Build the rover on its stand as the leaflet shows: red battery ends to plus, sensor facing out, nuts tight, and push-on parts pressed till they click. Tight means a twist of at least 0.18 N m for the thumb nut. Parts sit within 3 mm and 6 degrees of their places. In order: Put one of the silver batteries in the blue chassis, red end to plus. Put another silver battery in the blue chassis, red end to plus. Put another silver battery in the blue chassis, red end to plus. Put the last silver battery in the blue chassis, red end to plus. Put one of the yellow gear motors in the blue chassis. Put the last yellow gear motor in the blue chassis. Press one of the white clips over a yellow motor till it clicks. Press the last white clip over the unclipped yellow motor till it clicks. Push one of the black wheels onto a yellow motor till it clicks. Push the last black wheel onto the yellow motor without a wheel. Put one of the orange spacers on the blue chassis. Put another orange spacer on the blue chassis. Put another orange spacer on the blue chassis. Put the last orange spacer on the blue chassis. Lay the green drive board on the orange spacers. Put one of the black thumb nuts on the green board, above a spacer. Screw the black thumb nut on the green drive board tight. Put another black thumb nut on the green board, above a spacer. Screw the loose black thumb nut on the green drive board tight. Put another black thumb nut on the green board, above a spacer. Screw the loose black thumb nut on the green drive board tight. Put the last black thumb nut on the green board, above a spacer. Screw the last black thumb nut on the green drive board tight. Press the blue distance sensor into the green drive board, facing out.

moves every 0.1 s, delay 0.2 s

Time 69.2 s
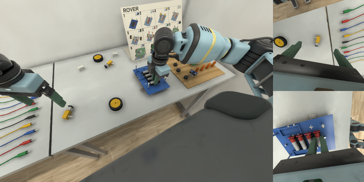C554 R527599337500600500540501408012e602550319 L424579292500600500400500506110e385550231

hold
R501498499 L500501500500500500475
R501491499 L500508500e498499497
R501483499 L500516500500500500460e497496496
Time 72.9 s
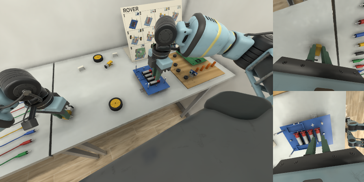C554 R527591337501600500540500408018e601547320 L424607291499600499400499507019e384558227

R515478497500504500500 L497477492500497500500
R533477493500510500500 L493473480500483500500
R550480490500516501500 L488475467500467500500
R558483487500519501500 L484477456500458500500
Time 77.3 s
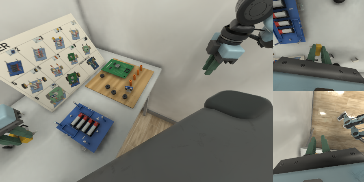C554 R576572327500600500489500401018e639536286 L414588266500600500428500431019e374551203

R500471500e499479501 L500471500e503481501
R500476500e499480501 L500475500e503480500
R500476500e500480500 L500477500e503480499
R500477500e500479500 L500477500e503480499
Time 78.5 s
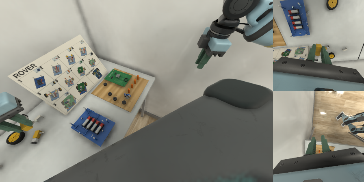C554 R571572337500600501489501401018e633540296 L408587275499600500428499431019e373557211

R499499500499500500500e499496500 L500500500499500499500e503495497
L500503499
hold
hold
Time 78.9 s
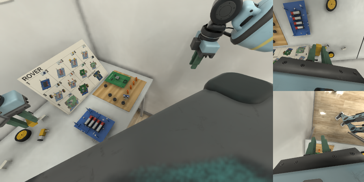C554 R568577342500600500489500401018e630544301 L406593280500600500428499431019e373560214

R501499500
L500499500500498500500
L505502497500488500500e498492497
L510506494501475500500e495485494
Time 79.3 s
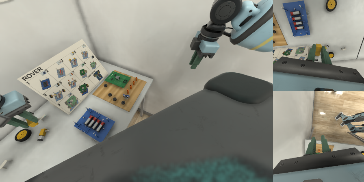C554 R568577341500600500489500401018e630544300 L406593280500600500428499431019e373560214

L515509489502464501500e496491492
L519511483501457500500e498502492
L521511482502454500500
L521513482501454501500
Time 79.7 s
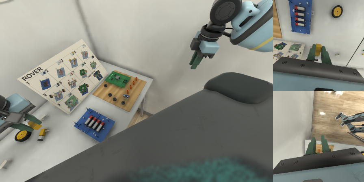C554 R568577341500600500489500401018e630544300 L410596277499600500455500411019e371556212

L519511484501453501500
L518512487501452501500
L516512492501451501500
L514513497500450501500
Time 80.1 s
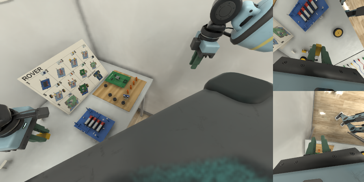C554 R568577341500600500489500401018e630544300 L419601269497600501523502403019e372560211

L511513503500449502500e505504514
L507513509500449502500e504498516
L503513516500449502500e504495518
L500514522499449502500e507500520
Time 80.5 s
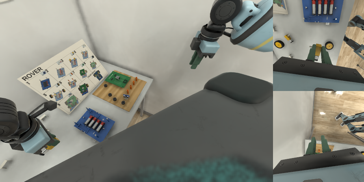C554 R568577342500600500489500401018e630544300 L425607268494600499583504445019e374565215

L498512527499449502500e509507519
L496513529499449501500e511511518
L494514531499449501500
L493513532499450501500
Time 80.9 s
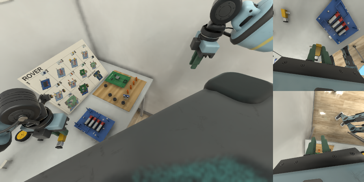C554 R568577342500600500489500401018e630544300 L425613277494600493598507518019e377565223

L495516527499456501500
L499521520500467501500
L502525512500480501500
L503529506500491500500
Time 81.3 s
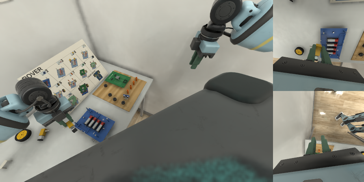C554 R568577341500600500489500401018e630544300 L423619290500599489560509579019e383570230

L502526503
L501520500
L500513499
L500509500
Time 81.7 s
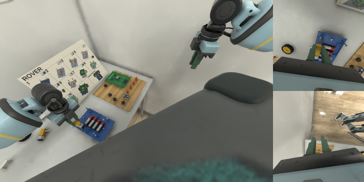C554 R568577341500600500489500401018e630544300 L424631293502599489544509589019e386576232

L500505501
L500503500
hold
hold
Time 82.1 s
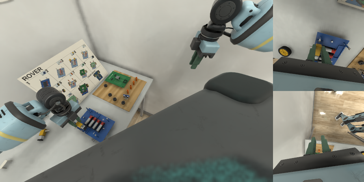C554 R568577341500600500489500401018e630544300 L424635293501599489544509589019e387578231

hold
hold
L500500500
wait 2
L499504500501500501500
L498508500501501501500
L498509500
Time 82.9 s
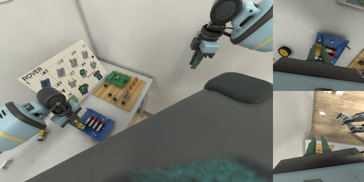C554 R568577341500600500489500401018e630544300 L424636293501599489545509589019e387578231

L499507500
L500505500
L500503500
L500502501
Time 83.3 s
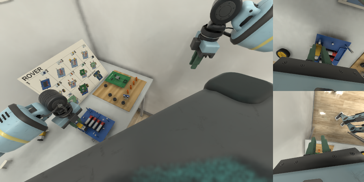C554 R568577341500600500489500401018e630544300 L423639293501599490545509589019e387579231

L500502501
L500501502
L499501503
L498500504501500500500
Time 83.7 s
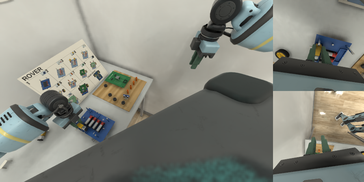C554 R568577341500600500489500401018e630544300 L423640293500599490545509589019e387580231

L498500503502500501500
L498501502505500501500
L498502501507500501500
L498502500507499502500
